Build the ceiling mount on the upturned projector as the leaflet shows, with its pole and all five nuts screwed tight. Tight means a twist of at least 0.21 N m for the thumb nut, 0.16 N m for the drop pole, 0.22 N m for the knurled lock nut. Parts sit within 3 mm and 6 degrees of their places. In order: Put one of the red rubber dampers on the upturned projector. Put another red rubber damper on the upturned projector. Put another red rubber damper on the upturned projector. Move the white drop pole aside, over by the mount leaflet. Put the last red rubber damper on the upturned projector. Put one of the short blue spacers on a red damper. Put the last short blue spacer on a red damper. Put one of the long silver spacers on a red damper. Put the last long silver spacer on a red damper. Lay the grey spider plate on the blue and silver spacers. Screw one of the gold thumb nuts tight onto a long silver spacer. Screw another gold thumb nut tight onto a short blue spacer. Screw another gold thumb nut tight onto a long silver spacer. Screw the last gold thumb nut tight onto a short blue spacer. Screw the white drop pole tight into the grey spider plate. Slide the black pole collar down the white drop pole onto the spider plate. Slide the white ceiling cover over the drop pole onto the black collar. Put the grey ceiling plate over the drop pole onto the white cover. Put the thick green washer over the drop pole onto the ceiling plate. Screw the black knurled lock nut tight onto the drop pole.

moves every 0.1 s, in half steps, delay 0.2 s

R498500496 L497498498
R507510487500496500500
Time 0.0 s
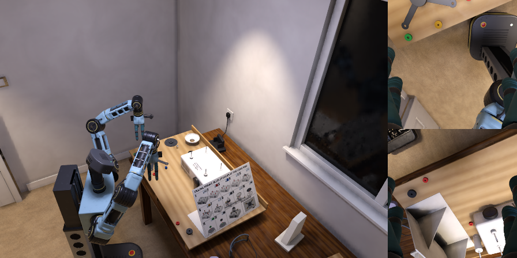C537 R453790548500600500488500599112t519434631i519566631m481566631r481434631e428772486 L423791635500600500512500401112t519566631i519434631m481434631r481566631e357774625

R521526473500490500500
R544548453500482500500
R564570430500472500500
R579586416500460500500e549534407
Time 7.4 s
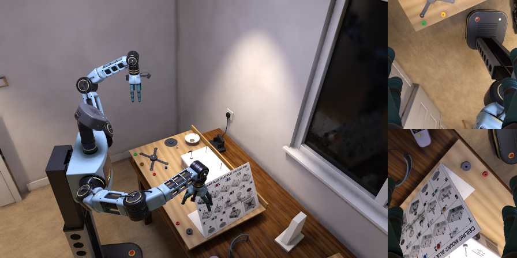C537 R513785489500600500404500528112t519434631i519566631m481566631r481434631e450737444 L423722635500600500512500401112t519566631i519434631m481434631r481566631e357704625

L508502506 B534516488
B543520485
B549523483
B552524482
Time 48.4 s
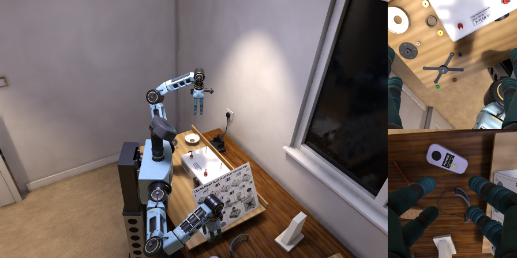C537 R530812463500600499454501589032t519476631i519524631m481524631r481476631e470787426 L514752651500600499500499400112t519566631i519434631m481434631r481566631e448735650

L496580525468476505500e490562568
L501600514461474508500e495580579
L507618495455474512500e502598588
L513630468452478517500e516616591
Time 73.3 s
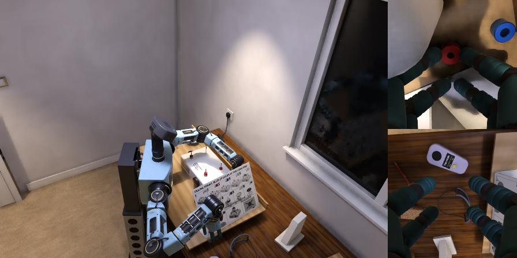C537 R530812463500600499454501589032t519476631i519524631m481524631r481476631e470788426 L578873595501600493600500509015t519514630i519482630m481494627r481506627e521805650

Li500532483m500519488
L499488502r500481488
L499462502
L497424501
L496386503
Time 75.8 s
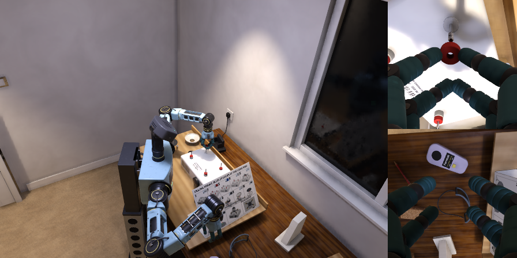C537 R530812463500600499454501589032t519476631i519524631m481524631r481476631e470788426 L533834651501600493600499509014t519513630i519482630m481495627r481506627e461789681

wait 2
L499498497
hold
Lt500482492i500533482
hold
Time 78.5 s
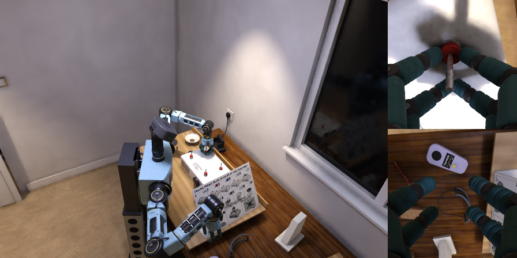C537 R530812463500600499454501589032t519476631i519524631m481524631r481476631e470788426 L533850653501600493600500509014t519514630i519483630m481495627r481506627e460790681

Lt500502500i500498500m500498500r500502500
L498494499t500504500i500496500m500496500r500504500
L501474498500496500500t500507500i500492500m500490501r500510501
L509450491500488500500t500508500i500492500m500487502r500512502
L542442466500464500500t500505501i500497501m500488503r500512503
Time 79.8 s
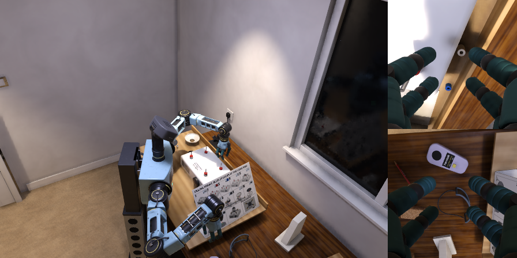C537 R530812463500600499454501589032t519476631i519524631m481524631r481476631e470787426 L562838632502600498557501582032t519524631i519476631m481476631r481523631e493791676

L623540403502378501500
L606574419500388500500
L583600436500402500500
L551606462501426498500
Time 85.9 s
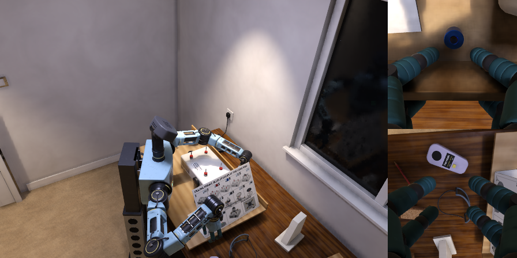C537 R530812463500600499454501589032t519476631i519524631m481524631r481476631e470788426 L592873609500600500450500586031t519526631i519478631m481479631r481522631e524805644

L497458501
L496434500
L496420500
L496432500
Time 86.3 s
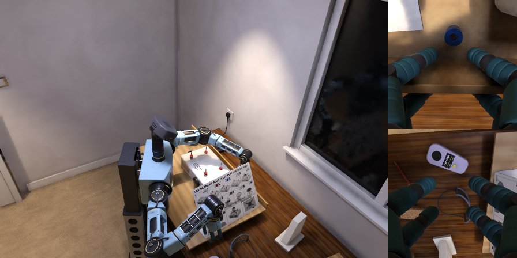C537 R530812463500600499454501589032t519476631i519524631m481524631r481476631e470788426 L592870609500600500450500586028t519522631i519478631m481478631r481522631e524804644

L496456500
hold
hold
hold
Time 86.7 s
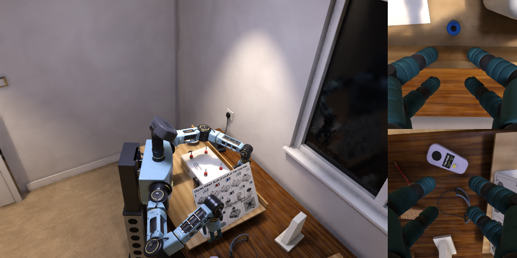C537 R530812463500600499454501589032t519476631i519524631m481524631r481476631e470788426 L592860609500600500450500586028t519522631i519478631m481478631r481522631e524800646

hold
Lm500488501r500511500
Lm500486502r500514502
Lm500486501r500514501
Lm500486500r500514500
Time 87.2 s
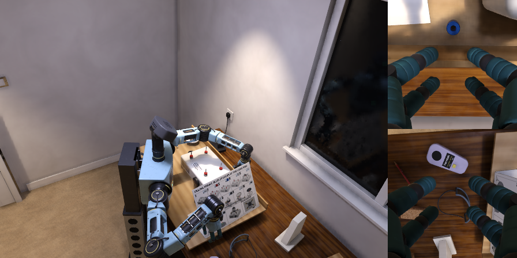C537 R530812463500600499454501589032t519476631i519524631m481524631r481476631e470788426 L592860609500600500450500586028t519522631i519478631m481476631r481524631e524800646

Lm500486499r500515499
Lm500486499r500515499
Lm500486498r500514498
Lm500486497r500514497
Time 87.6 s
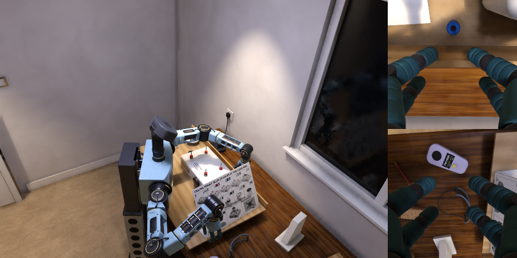C537 R530812463500600499454501589032t519476631i519524631m481524631r481476631e470788426 L592860609500600500450500586028t519522631i519478631m481459632r481542632e524800646

Lm500486496r500514496
Lm500486496r500514496
Lm500488496r500513496
Lm500491497r500510496
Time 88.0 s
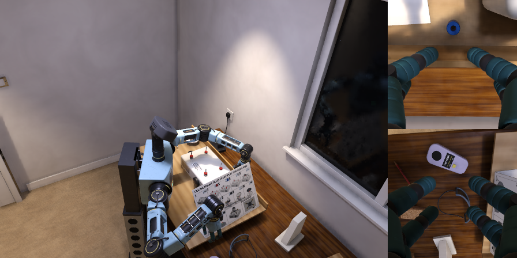C537 R530812463500600499454501589032t519476631i519524631m481524631r481476631e470788426 L592860609500600500450500586028t519522631i519478631m481442629r481558630e524800646

Lm500493498r500508497
Lm500494498r500506498
L496498500m500495498r500505498
L489498496m500495498r500505498
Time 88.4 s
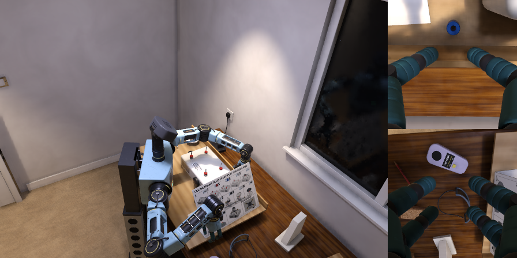C537 R530812463500600499454501589032t519476631i519524631m481524631r481476631e470788426 L592860609500600500450500586028t519522631i519478631m481430626r481571625e524800646

L483498493m500496499r500504498
L480500491m500497499r500504499
L483500493m500497499r500503499
L489500496m500496499r500503499
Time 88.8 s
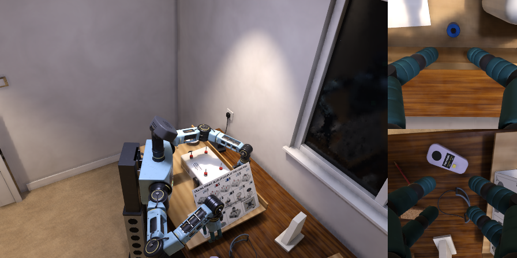C537 R530812463500600499454501589032t519476631i519524631m481524631r481476631e470788426 L591860608500600500450500586028t519522631i519478631m481424624r481577623e524800647

Lr500504498
Lm500496498r500504498
Lm500495498r500504498
L497498501m500495497r500504498
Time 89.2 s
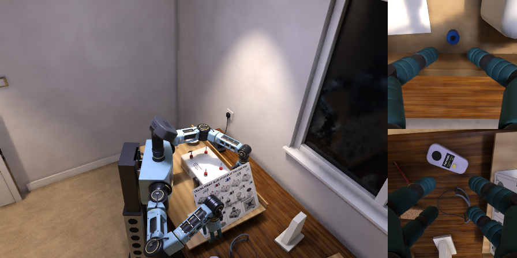C537 R530812463500600499454501589032t519476631i519524631m481524631r481476631e470788426 L589860607500600500450500586028t519522631i519478631m481420622r481582621e523800648

L497496501500506500500t500517500i500479500m500521508r500480509
L497486501501534498500t500532500i500468500m500530510r500469511
L499474502502568496500t500540500i500460500m500514509r500484509e501484503
L502466501502594496500i500471499e501478503
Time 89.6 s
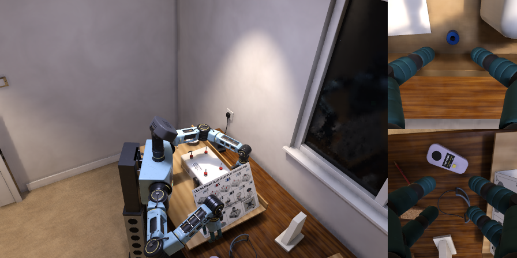C537 R530812463500600499454501589032t519476631i519524631m481524631r481476631e470788426 L589860607500600500451500587046t519531631i519469632m481426625r481576625e523800648

L504468500500608496500m500496501
L512476500500612496500
L516486500500614496500
L521498500498614495500
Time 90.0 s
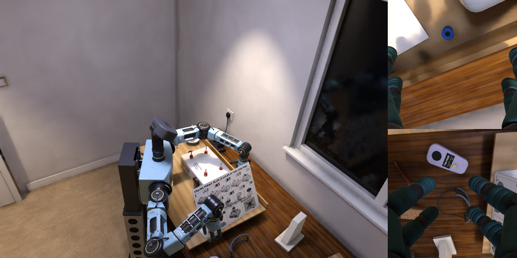C537 R530812463500600499454501589032t519476631i519524631m481524631r481476631e470788426 L589855607503600500500500600112t519566631i519435631m481434631r481566631e523797649

L523508499498612495500
L525516500497610496500
L525520500497604496500
L518516501497574496500
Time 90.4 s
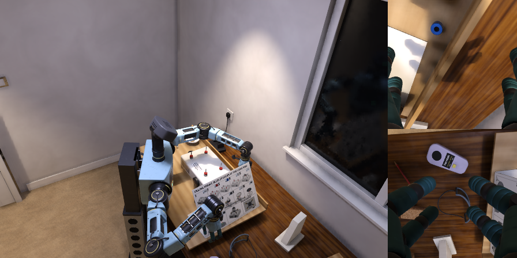C537 R530812463500600499454501589032t519476631i519524631m481524631r481476631e470788426 L593855607504600497560500580112t519566631i519434631m481434631r481566631e524797647

L509508500499542497500
L502502501
hold
hold
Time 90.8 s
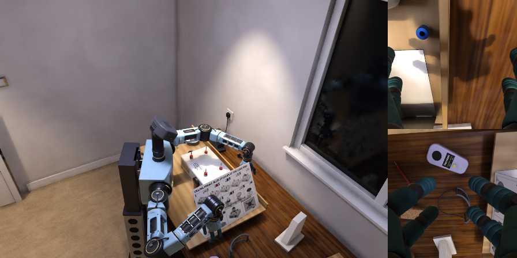C537 R530812463500600499454501589032t519476631i519524631m481524631r481476631e470788426 L596857607503600494586500551112t519566631i519434631m481434631r481566631e525798644

hold
L497518501
L497538501
L497558501
L497564501
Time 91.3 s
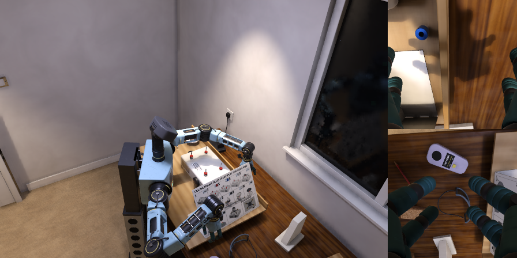C537 R530812463500600499454501589032t519476631i519524631m481524631r481476631e470788426 L596858607503600494587500550112t519566631i519434631m481434631r481566631e525798644

L497564501
L497558501
L496540503
L496522503
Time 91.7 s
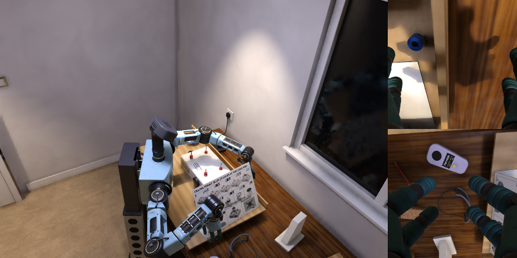C537 R530812463500600499454501589032t519476631i519524631m481524631r481476631e470788426 L596867606503600494587500550112t519566631i519434631m481434631r481566631e526802643

L503506504
L510500508
L515498510
L517498511
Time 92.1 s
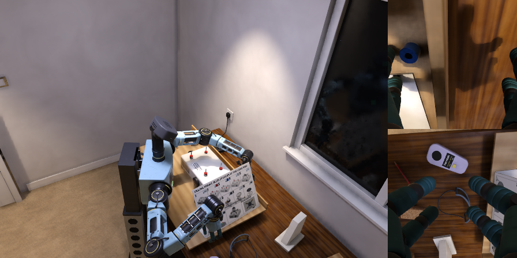C537 R530812463500600499454501589032t519476631i519524631m481524631r481476631e470788426 L596873607503600494587500550112t519566631i519434631m481434631r481566631e525805642

L516498513
L516498513
hold
hold
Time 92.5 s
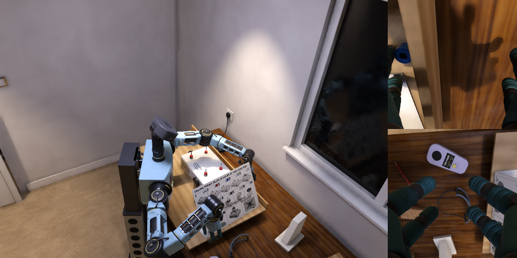C537 R530812463500600499454501589032t519476631i519524631m481524631r481476631e470788426 L599873608503600494587500550112t519566631i519434631m481434631r481566631e527805640

hold
hold
hold
L496486500
L492470498
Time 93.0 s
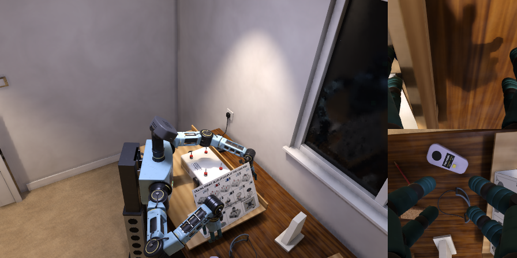C537 R530812463500600499454501589032t519476631i519524631m481524631r481476631e470788426 L600873609503600494587500550112t519566631i519434631m481434631r481566631e527805638

L492448498
L494434499
L496428500
L497432501
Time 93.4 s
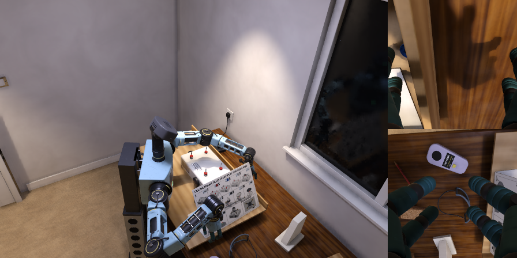C537 R530812463500600499454501589032t519476631i519524631m481524631r481476631e470788426 L600869609504600494586500550112t519566631i519434631m481434631r481566631e527803640

L497452501
hold
hold
hold
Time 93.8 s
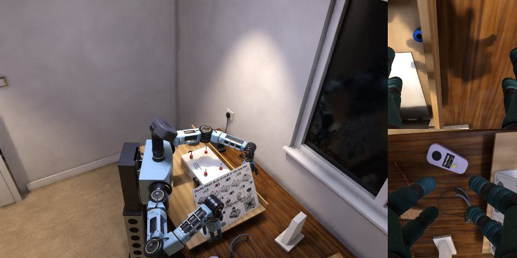C537 R530812463500600499454501589032t519476631i519524631m481524631r481476631e470788426 L600858609504600494586500550112t519566631i519434631m481434631r481566631e527799642

hold
L487494502500462500500t500494500i500506500m500506500r500494500
L480490503502422501500t500488500i500512500m500512500r500487500
L473488503503392504500t500489500i500512500m500511500r500488500
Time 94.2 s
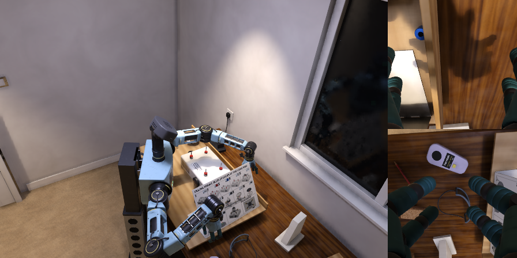C537 R530812463500600499454501589032t519476631i519524631m481524631r481476631e470788426 L600857609503600494587500550112t519566631i519434631m481434631r481566631e527798642

L473488503502382505500t500489500i500511500m500511500r500489500
L474490502502378505500t500489500i500511500m500511500r500489500
L476494503500376504500t500489500i500511500m500511500r500488500
L477500504499376506500t500489500i500511500m500510500r500489500e497498505
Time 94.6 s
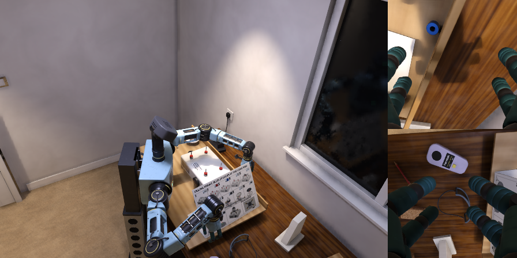C537 R530812463500600499454501589032t519476631i519524631m481524631r481476631e470788426 L596856609504600498553500585090t519553631i519447631m481446632r481553631e525798645

L477508504499380506500t500489500i500511500m500510500r500489500e498500504
L483520502497396505500t500489500i500511500m500511500r500488500e500504500
L487528502498416504500t500488500i500511500m500511500r500488500
L494524503498446504500t500488500i500512500m500511500r500488500
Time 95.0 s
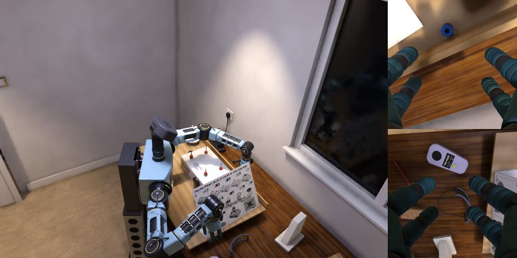C537 R530812463500600499454501589032t519476631i519524631m481524631r481476631e470787426 L593855609502600500486500599063t519539632i519459631m481458632r481540631e524797646

L496514503499472502500t500494500i500512500m500512500r500489500
Lt500494500i500506500m500506500r500494500
Li500506499m500506499r500495499
Lt500495499i500505499m500505499r500495499
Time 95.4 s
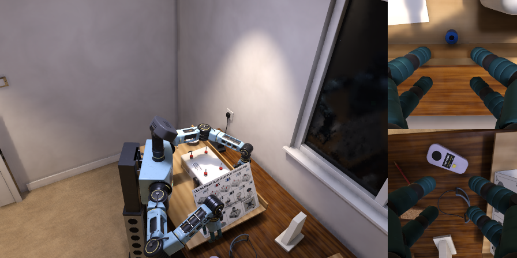C537 R530812463500600499454501589032t519476631i519524631m481524631r481476631e470787426 L592859610500600500451500587036t519525632i519472632m481471632r481527631e524799646

Lt500499500i500503500r500498500
L497506501i500501500m500502500
L497518501t500501500
L497530501
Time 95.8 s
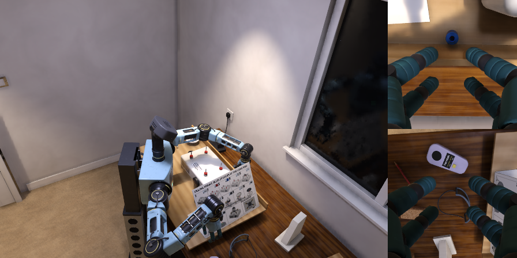C537 R530812463500600499454501589032t519476631i519524631m481524631r481476631e470787426 L592860609500600500450500586026t519521631i519478631m481477631r481521631e524799646

L497538501
L498542499
L498542499
L497542501
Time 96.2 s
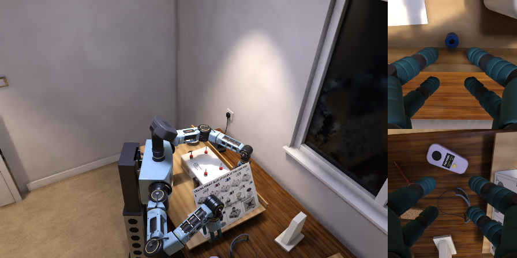C537 R530812463500600499454501589032t519476631i519524631m481524631r481476631e470787426 L592864609500600500450500586027t519522631i519478631m481478631r481522631e524800646

L497540501
L497532501
L497520501
hold
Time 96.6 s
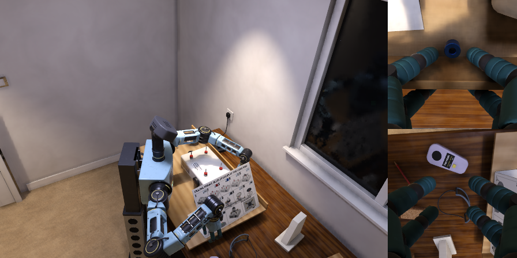C537 R530812463500600499454501589032t519476631i519524631m481524631r481476631e470787426 L592870609500600500450500586027t519522631i519478631m481478631r481522631e524803645

hold
hold
Lt500494500i500506500m500506500r500495500
Lt500490500i500510500m500511500
Lt500495500i500505500m500505500r500495500
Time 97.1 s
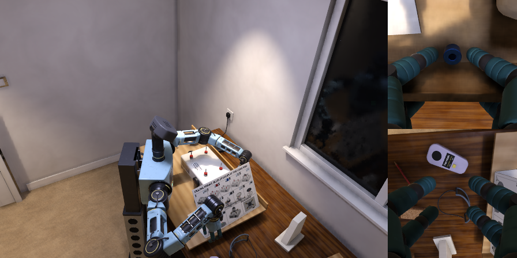C537 R530812463500600499454501589032t519476631i519524631m481524631r481476631e470787426 L592873609500600500450500586027t519522631i519478631m481478631r481522631e524804644

Lt500495500i500505500m500505500r500495500
Lt500500499i500500499m500503500r500495500
Lt500496498i500506498m500504498r500496498
Lt500491496i500515494m500512495r500488495
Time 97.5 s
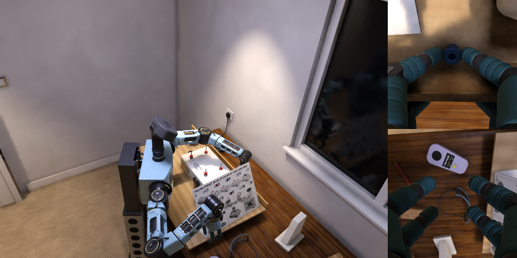C537 R530812463500600499454501589032t519476631i519524631m481524631r481476631e470787426 L592873609500600500450500586015t519515632i519484632m481485631r481516631e524804644

Lt500485494i500523490m500519490r500482491
Lt500484493i500525488m500519490r500482490
Lr500486492
Lm500514493r500487493
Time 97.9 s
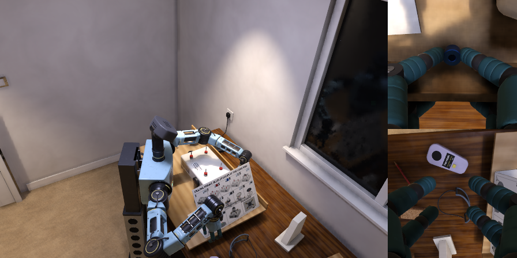C537 R530812463500600499454501589032t519476631i519524631m481524631r481476631e470787426 L592873609500600500450500586012t519514630i519485631m481495628r481507628e524804644

L499490502t500485494
L499472502
L499454502t500490496i500518492m500507496r500493497
L497438501t500494499i500512496m500501500r500499500
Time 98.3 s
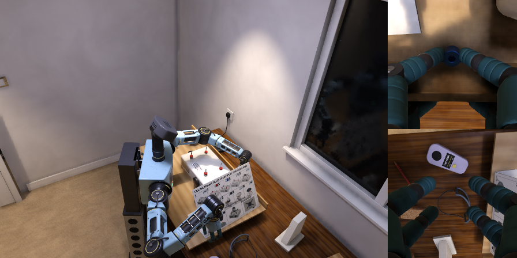C537 R530812463500600499454501589032t519476631i519524631m481524631r481476631e470787426 L592873609500600500450500586011t519513630i519486631m481495627r481506627e524804644

L497434501
L497432501t500494498i500511496
L497446501t500492497i500513495m500504499r500497499
L497466501i500512496m500503499r500498499
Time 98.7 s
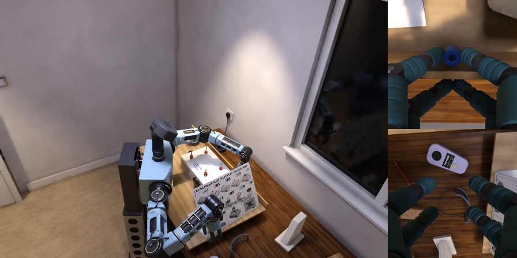C537 R530812463500600499454501589032t519476631i519524631m481524631r481476631e470787426 L592864609500600500450500586012t519514631i519485631m481494628r481507628e524801646

Lt500493497i500511496m500502499
Lm500501499r500499499
Lt500494498i500510496
hold
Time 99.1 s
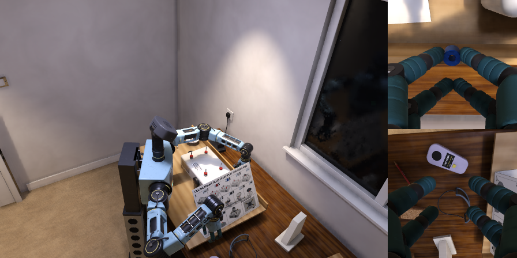C537 R530812463500600499454501589032t519476631i519524631m481524631r481476631e470787426 L592858609500600500450500586012t519514631i519485631m481494629r481508628e524798647

L497494501500502500500i500512495m500502499r500498499
L491476500502510501500
L480454498502522501500
L452432492500540500500i500511496
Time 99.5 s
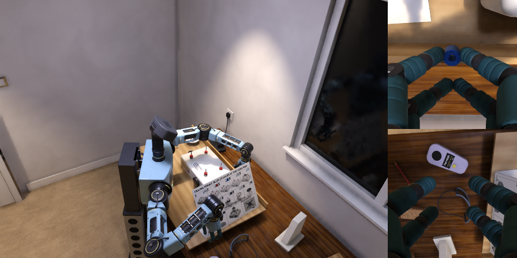C537 R530812463500600499454501589032t519476631i519524631m481524631r481476631e470787426 L592858609500600500450500587012t519514631i519485631m481494628r481508628e524798646

L420424484500558500500t500492497m500503499r500497499
L390426476500576500500t500491497i500513495m500504498r500495498
L368434474501588503500t500490496i500515494m500506497r500494497
L361440472501598503500t500489496i500517493m500507497r500492497
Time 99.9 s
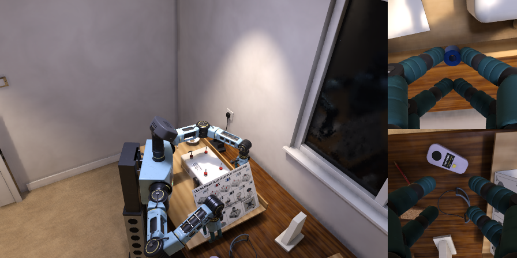C537 R530812463500600500454500589032t519476631i519524631m481524631r481476631e470787426 L586849608501600500467500594012t519514631i519485631m481494628r481508628e522795651

L356444472500602504500t500488495i500518492m500509496r500491496
L354448471500604504500t500489495
L354448471500600504500m500508496r500492496
L359452471501590503500e469480527
